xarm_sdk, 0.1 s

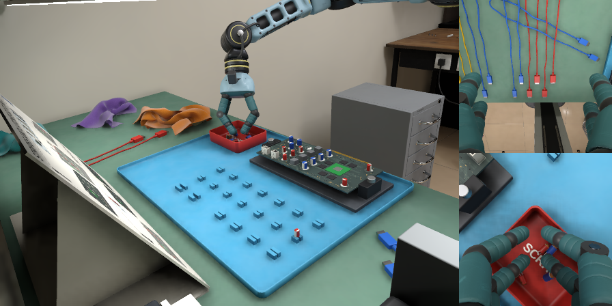R 413 -534 47, 29 31 -91, 73 -69 0, 12, tips 19 -14 131, 19 14 131, -19 14 131, -19 -14 131. L 489 102 266, 0 0 -100, 0 -100 0, 112, tips 19 66 131, 19 -66 131, -19 -66 131, -19 66 131. Base. Camera 890 139 381, -50 -75 -43, -81 58 -9
right.set_servo_cartesian([413.2, -533.6, 46.6, -179.9, -24.8, 46.5])
right.set_gripper_position(88)
right.move_thumb(18.6, -14.0, 130.9)
right.move_index(18.6, 13.7, 131.2)
right.move_middle(-18.6, 14.0, 131.1)
right.move_ring(-18.6, -14.3, 131.0)
left.set_servo_cartesian([488.9, 102.5, 266.5, -179.9, 0.1, 0.0])
left.set_gripper_position(850)
left.move_thumb(18.6, 66.1, 131.0)
left.move_index(18.6, -66.1, 131.0)
left.move_middle(-18.6, -66.1, 131.0)
left.move_ring(-18.6, 66.1, 131.0)
base.move(0.0, 0.0, 0.0)

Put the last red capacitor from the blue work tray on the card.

right.set_servo_cartesian([415.4, -527.5, 66.5, -179.9, -24.8, 46.5])
right.set_gripper_position(91)
right.move_thumb(18.6, -13.7, 130.6)
right.move_index(18.6, 13.7, 131.5)
right.move_middle(-18.6, 14.4, 131.2)
right.move_ring(-18.6, -13.9, 131.2)
left.set_servo_cartesian([488.8, 102.5, 266.5, -180.0, 0.1, 0.0])
base.move(-0.1, 0.1, 0.0)
